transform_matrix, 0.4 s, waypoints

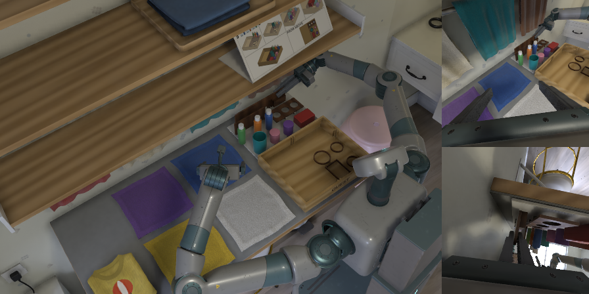R 765 -270 68, 16 93 -34, -99 15 -8, 10. L 532 243 230, 51 -50 -70, -70 -71 0, 128. Base. Camera -301 830 1588, 52 -36 -78, -65 -75 -8
right matrix: 0.020 -0.987 0.162 0.765 -0.348 0.145 0.926 -0.270 -0.937 -0.075 -0.341 0.068; gripper: 0.010
left matrix: 0.497 -0.700 0.514 0.532 -0.487 -0.715 -0.502 0.243 0.718 -0.001 -0.696 0.230; gripper: 0.128
base: 0.000 0.000 0.000

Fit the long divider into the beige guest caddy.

right matrix: 0.020 -0.987 0.162 0.764 -0.348 0.145 0.926 -0.270 -0.937 -0.074 -0.341 0.067; gripper: 0.006
left matrix: 0.496 -0.700 0.514 0.532 -0.487 -0.715 -0.502 0.243 0.719 -0.001 -0.695 0.230
